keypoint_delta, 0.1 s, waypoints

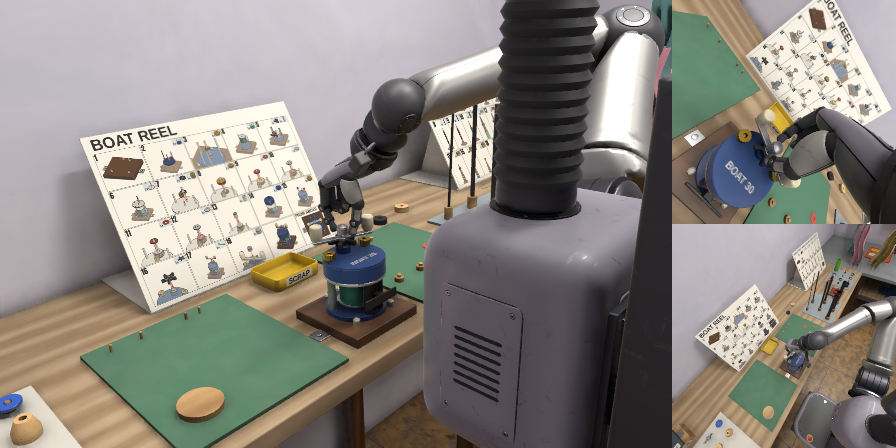R -6 295 780, 2 100 0, -76 1 65, 12, tips 13 22 104, 13 57 105, 5 37 62, -8 34 55. Base. Camera 429, -2 35 94, 100 5 0

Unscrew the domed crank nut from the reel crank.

R499500501482499494514499505t499500500i500500500m500500500r500500499 B500500500
